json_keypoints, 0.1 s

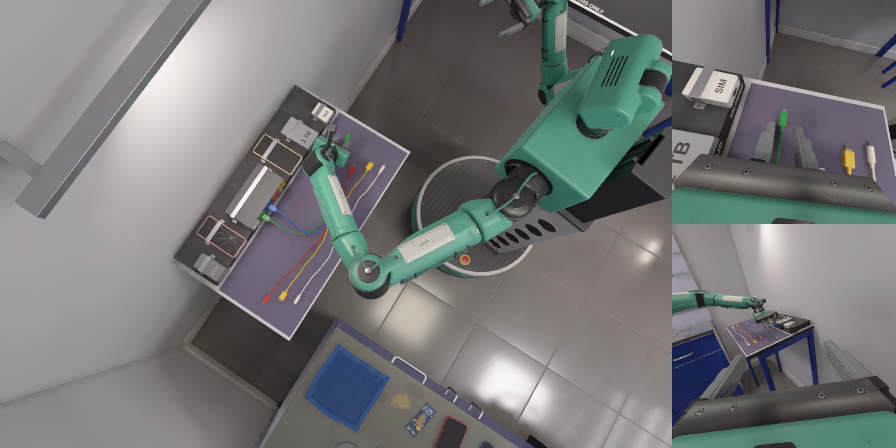R 440 -225 1055, 40 92 -7, 92 -40 -2, 110. L 563 331 899, 12 -68 -73, -98 -18 0, 25. Base. Camera 243 712 2238, 11 -12 -99, -75 -66 -1
{"right": {"points": [392.8, -334.8, 1063.2, 380.7, -199.0, 1055.8, 499.9, -250.8, 1053.4]}, "left": {"points": [547.9, 411.8, 986.0, 540.8, 326.8, 898.7, 584.9, 334.8, 898.8]}, "base": [0.0, 0.0, 0.000]}

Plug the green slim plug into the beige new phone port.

{"right": {"points": [392.8, -334.9, 1063.1, 380.7, -199.1, 1055.8, 499.9, -250.8, 1053.5]}, "left": {"points": [550.1, 394.3, 969.9, 543.3, 309.3, 882.5, 587.4, 317.5, 882.7]}, "base": [0.2, 0.0, 0.000]}
